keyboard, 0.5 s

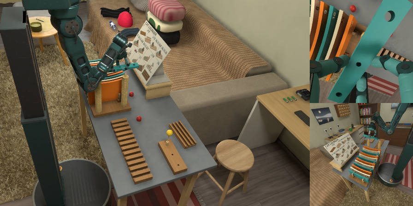R -105 917 1315, 6 100 8, 31 6 -95, 41, tips 0 -32 152, 23 13 151, -24 14 151. Base. Camera 2014, 8 66 75, 99 -11 0

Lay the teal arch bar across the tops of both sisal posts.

> a38 f15 s21 k3 q5 j2 x15
